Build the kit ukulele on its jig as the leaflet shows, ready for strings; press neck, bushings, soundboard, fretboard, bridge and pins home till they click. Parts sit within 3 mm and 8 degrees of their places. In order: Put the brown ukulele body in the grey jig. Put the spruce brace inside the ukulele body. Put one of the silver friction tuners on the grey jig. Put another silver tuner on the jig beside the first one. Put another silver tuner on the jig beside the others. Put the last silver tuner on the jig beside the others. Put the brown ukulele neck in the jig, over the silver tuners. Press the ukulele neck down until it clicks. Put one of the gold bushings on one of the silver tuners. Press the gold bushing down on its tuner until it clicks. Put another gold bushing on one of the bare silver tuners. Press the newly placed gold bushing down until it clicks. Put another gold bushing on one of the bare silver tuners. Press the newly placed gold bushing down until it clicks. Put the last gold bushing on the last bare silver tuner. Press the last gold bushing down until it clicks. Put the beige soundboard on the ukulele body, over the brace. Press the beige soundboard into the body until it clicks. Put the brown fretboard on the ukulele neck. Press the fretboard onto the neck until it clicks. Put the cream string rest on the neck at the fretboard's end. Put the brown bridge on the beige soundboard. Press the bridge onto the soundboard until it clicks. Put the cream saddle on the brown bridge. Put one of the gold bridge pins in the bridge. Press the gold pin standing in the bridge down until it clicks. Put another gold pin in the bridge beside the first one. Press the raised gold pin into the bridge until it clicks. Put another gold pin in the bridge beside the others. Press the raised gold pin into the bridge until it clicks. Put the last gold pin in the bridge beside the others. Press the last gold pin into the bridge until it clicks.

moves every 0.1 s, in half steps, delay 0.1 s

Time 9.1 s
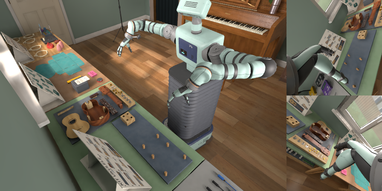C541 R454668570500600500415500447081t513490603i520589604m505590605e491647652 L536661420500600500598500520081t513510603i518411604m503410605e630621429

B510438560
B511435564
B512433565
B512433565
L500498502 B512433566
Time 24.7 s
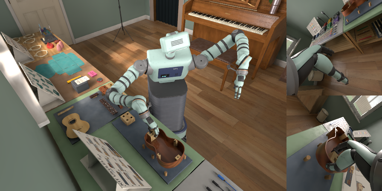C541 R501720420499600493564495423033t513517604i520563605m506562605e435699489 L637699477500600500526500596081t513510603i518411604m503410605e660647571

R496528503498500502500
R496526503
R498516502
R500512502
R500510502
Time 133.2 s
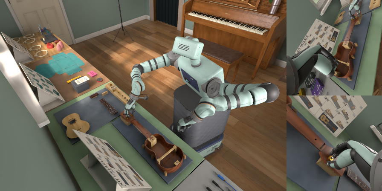C541 R465728468502600496423499436019t513524605i521556606m505555605e479698558 L541699405500600500599500510000t518463568i515459605m505463562e637646416

R500486500506500503500
R500490500504500502500
hold
hold
R502496504500500500500t500505500i499495500m500495500
Rt500506500i499494500
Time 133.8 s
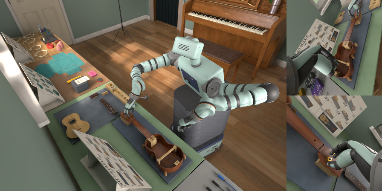C541 R465727467500600499423500436020t513523605i521556606m505555605e479696557 L541699405500600500599500510000t518463568i515459605m505463562e637646416

Rt500506500i500494500m500495500
Rt500505500i500494500m500495500
Rt500504499i500497499m500498499
Rt500501500i500498500m500499500
R502498502t500502499i500498499m500499499
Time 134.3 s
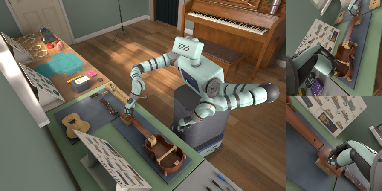C541 R465726468500600500423500436005t513531605i520548606m505548605e479696557 L541699405500600500599500510000t518463568i515459605m505463562e637646416

R502506502t500506498i499496499m500497499
R500512502t500499500i500499500m500500501
R500514502t500502500i500499500m500499500
R502520504t501507498i499497499m500498499
R500524504t501510497i499496499m500496498
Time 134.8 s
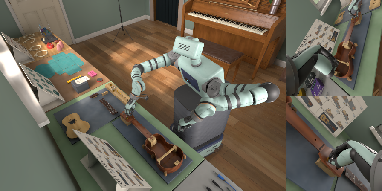C541 R465727467500600499423499436002t513532604i520545605m505548605e479697557 L541699406500600500599500510000t518463568i515459605m505463562e637646416

R500528504
R500528504
hold
hold
R497508508504498498500t501507498i499497499m500496498
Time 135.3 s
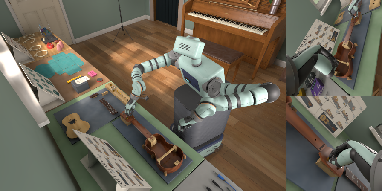C541 R465728467499600498423498436000t512534604i520545605m505548605e479698557 L542699406500600500599500510000t518463568i515459605m505463562e636646415

R494488515504496498500t501501499i500502500m500500499
R483466538502490500500t500493500i501507500m500505499
R470448563500484500500t499489501i500509500m500508501
R466458580500476500500i500508500
R461480590500472500500m500504501
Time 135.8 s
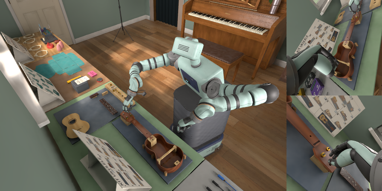C541 R461722474500600499428500431010t513529604i521551605m506552605e477695564 L541699405501600500599499510000t518463568i515459605m505463562e637646416

R455494591500472500500t500497500
R453498591502472500500
R452500593502470498500
R454498593500470498500e514514566
R454498593500472500500
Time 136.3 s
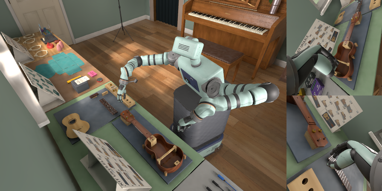C541 R448720499500600500450500413021t512523604i520556605m506556606e478696588 L541699405500600500599500510000t518463568i515459605m505463562e637646416

R454500593500472500500
R454498593500472500500
R455498591502470500500
R455504591502470500500
R457510589502472500500
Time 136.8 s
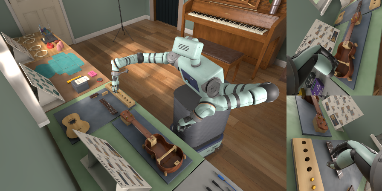C541 R435720525500600499476499403021t512522604i520556605m506556606e482697603 L541698406500600500599500510000t518463568i515459605m505463562e637646416

R460528580502476500500
R467544569502478500500
R478542550502484500500
R486532531502490500500
R494516515
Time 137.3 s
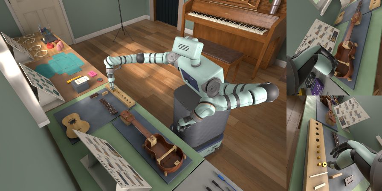C541 R425728545500600499498499400021t512522604i520556605m506556606e483700605 L541699406500600500599500510000t518463568i515459605m505463562e637646416

hold
hold
hold
R502498500
hold
R502498498
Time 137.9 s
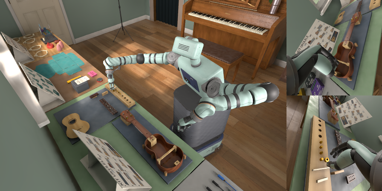C541 R424731546500600500499500400021t512522604i520556605m506556606e483701605 L541699406500600500599500510000t518463568i515459605m505463562e637646416

hold
hold
hold
R502512498
R502524496
R502526498
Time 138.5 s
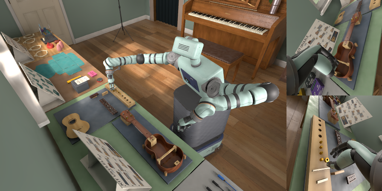C541 R424732546500600500499500400021t512522604i520556605m506556606e483702604 L541699406500600500599500510000t518463568i515459605m505463562e637646416

R502522500
R502510502
hold
hold
Rt500503500i500498500m500496500
Rt500505500i500495500m500494500
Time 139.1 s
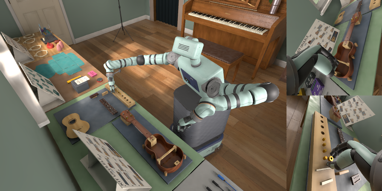C541 R424737546500600500499500400021t512523604i520556605m506556606e484704604 L541699406500600500599500510000t518463568i515459605m505463562e637646416

Rm500499500
Rt500504500i500495500
Rt500504500i500495500
Rt500505500
Rt501502500i499499500m500497499
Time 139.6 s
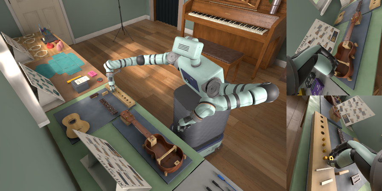C541 R424737546500600500499500400013t512527605i520550606m505555606e484704604 L541699406500600500599500510000t518463568i515459605m505463562e637646416

Rt501506498i499498499m500495498
Rt501509497i499496498m500494498
hold
Rt501505498i499495498
hold
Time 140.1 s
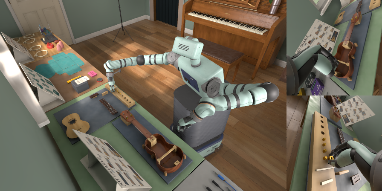C541 R424737546500600500499500400008t512530604i520550605m506550604e484704604 L541699406500600500599500510000t518463568i515459605m505463562e637646416

Ri499495499
hold
hold
R504482498
R505462493500502502500
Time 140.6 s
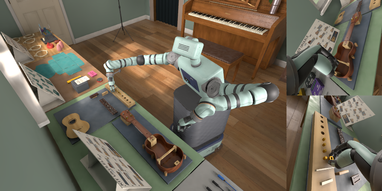C541 R424737546500600500499500400008t512529604i520550606m506550604e484704604 L541699406500600500599500510000t518463568i515459605m505463562e637646416

R511442475500508502500
R519432458498514500500
R526440435498522500500t502506499
R532456417500528500500t502507498i499495498
R535474408500532500500t503508498i499494498m500498499
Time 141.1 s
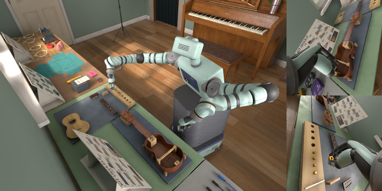C541 R428724536500600500488500401008t512529604i520550606m506550604e483699603 L541699406500600500599500510000t518463568i515459605m505463562e637646416

R536490404498532500500t503509498
R538496402498532500500m499497499
R538496402498532500500t502508498
R538496402498534500500
R538496402498534500500
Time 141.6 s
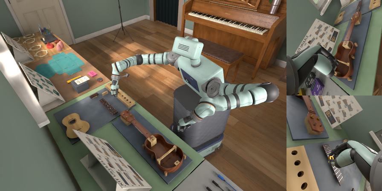C541 R437721509500600500459500409007t512530604i521550605m505549604e479697593 L541699406501600500599499510000t518463568i515459605m505463562e637646416

R538496404498532502500
R538496404500532502500
R536498406500532500500
R533496413498530500500
R526496433500524502500
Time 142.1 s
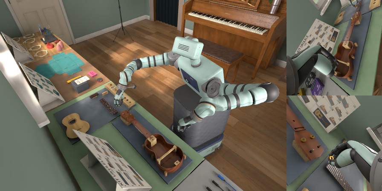C541 R447721482500600500432500426007t512530604i521550605m505549604e476694571 L541699405501600500599499510000t518463568i515459605m505463562e637646416

R520498454500516502500
R511498477
R504498497498502500500t501506498m501500500
R502498504t501505498i498495498
hold
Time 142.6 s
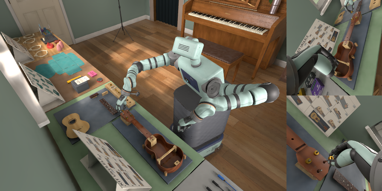C541 R451720470500600499423500436007t512530604i521549605m505549604e478692559 L541699405500600500599500510000t518463568i515459605m505463562e637646416

hold
Rt502505499
hold
R500496504
hold
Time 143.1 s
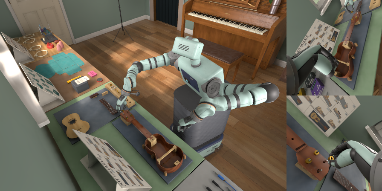C541 R451721470500600499423500436008t512529604i520549605m506550604e478693559 L541699405500600500599500510000t518463568i515459605m505463562e637646416

R502496504
hold
hold
R502500502
R502504502
R502506504498502498500
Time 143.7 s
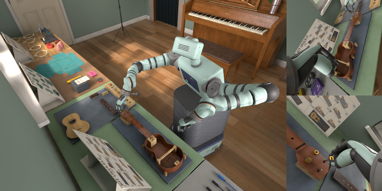C541 R451721471500600499423500436008t512529604i520549605m506550604e477693559 L541699405500600500599500510000t518463568i515459605m505463562e637646416

R502508504496502498500
R502508502496500498500
R502506502
R502506502498500500500
R502508502
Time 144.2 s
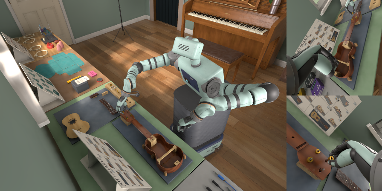C541 R451724471502600497423500436008t512529604i520549605m506550604e478695560 L541699405500600500599500510000t518463568i515459605m505463562e637646416

R500508504
R500508504
R502508502
R502508502
R502508502
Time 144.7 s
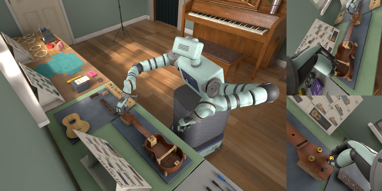C541 R451727471502600497423499436008t512529604i520549605m506550604e478697561 L541699405500600500599500510000t518463568i515459605m505463562e637646416

R502508502
hold
hold
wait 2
Rt501505499i500496499
Rt500502500i500498500
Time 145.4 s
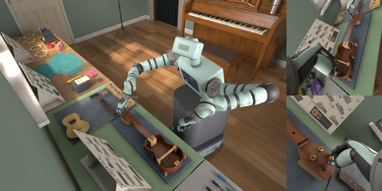C541 R451729471502600497423499436008t512529604i520549605m506550604e478698561 L541699405500600500599500510000t518463568i515459605m505463562e637646416

Rt500499500i500501500m500501500
hold
Rt500498500i499502500m500502500
Rt500498500i499502500m500503500
Rt500496500i500504500m500504500
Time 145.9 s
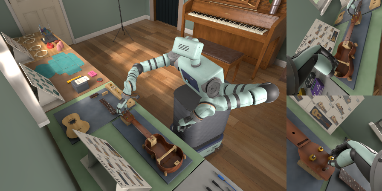C541 R451729471502600497423499436011t512527605i520551606m506551604e478698561 L541699405500600500599500510000t518463568i515459605m505463562e637646416

hold
Rt501497500m500502501
hold
Rm500501501
R502492502502500500500
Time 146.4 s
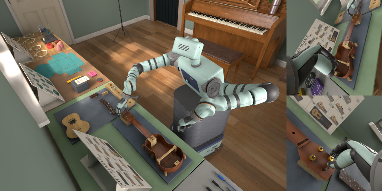C541 R451729471502600497423499436019t512523605i520555606m506555605e478698561 L541699405500600500599500510000t518463568i515459605m505463562e637646416

R502486502
R502486502504500502500
R502488502503500504500
hold
hold
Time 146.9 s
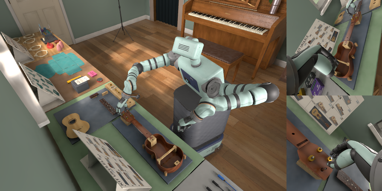C541 R451727471500600499423500436020t512523605i520555606m506555605e478696560 L541699405500600500599500510000t518463568i515459605m505463562e637646416

R502496504500500500500
hold
R502496502
hold
Rt500505500i500495500m500495500
Rt500506500i500494500
Ri500494500m500495500
Rt500505500i500495500m500495500
Rt500502499i500498499m500498499
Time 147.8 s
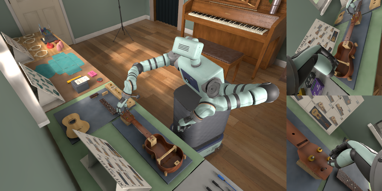C541 R451726471500600500423500436010t513528605i520550606m506551605e478696559 L541699405500600500599500510000t518463568i515459605m505463562e637646416

Rt501507498i499496499m500496499
R502500502t500501500i500499500m500499500
R502506502t500503500i500498500m500498500
R502510502t500505499i499497499m500497499
R502516504t501509497i499495498m499496498
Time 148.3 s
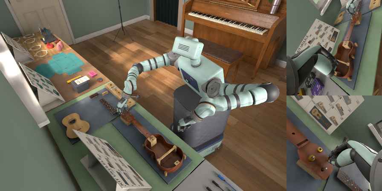C541 R451727471500600499423499436002t513532604i520546605m506546605e478696559 L541699405500600500599500510000t518463568i515459605m505463562e637646416

R502522504
R500528504
R500530504i499495499
R500530504m500497500
hold
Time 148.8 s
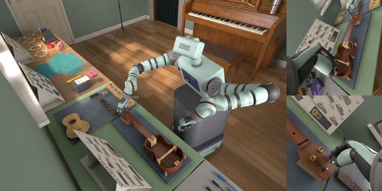C541 R452728471499600498423498436000t512534603i520545605m505545603e478697559 L542699406500600500599500510000t518463568i515459605m505463562e637646415

hold
R499510510
R496490520t501505498i500499499m500500501
R485466540t500496500i500504500m500506501
R478448568502500500500t500489501i501509500m501511501
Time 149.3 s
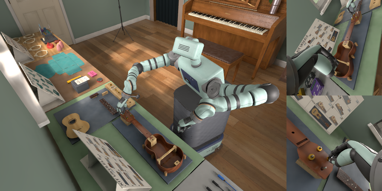C541 R451726472500600499423500436000t513535603i521548606m505544604e478697561 L541699405501600500599499510000t518463568i515459605m505463562e636646415

R475458588t499487502i500509500m501511501
R470482597t500491501i500507500
R466496599
R464500600
R464498600
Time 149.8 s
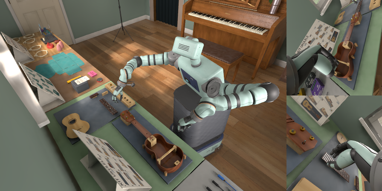C541 R442720497499600499423499436020t513523604i520556605m506556605e476693580 L541699406500600500599500510000t518463568i515459605m505463562e637646416

R464498600
R466498601
R466498601
R466498599
R466498599
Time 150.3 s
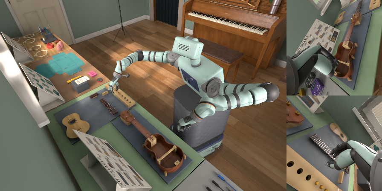C541 R432720524500600499423499436021t513523604i520556605m506556605e481692603 L541698406500600500599500510000t518463568i515459605m505463562e637646416

R466498599
R466498597
R466502597
R466510597
R469526587
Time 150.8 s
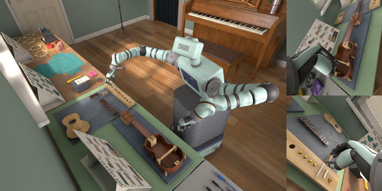C541 R421721551500600499423500436021t513523604i520556605m506556605e489689618 L541699406500600500599500510000t518463568i515459605m505463562e637646416

R473542573
R481544554
R490532533
R496516518
hold
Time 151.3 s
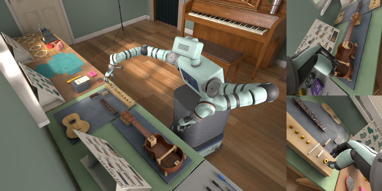C541 R415731567500600500423500436021t513523604i520556605m506556605e493691623 L541699406500600500599500510000t518463568i515459605m505463562e637646416

hold
hold
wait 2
R502496496
hold
hold
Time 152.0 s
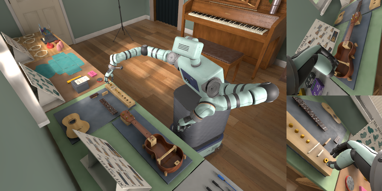C541 R415731566500600500423500436021t513523604i520556605m506556605e494691623 L541699406500600500599500510000t518463568i515459605m505463562e637646416

hold
R504512500
R506526501
R504528500
R502522502
R502510502
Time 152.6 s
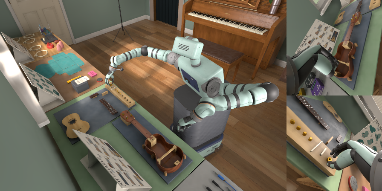C541 R416736566500600500423500436021t513523604i520556605m506556605e494693623 L541699406500600500599500510000t518463568i515459605m505463562e637646416

R504502500
hold
hold
Rt500502500i500497500m500497500
R500498500t500505500i500495500m500495500
Ri500495500
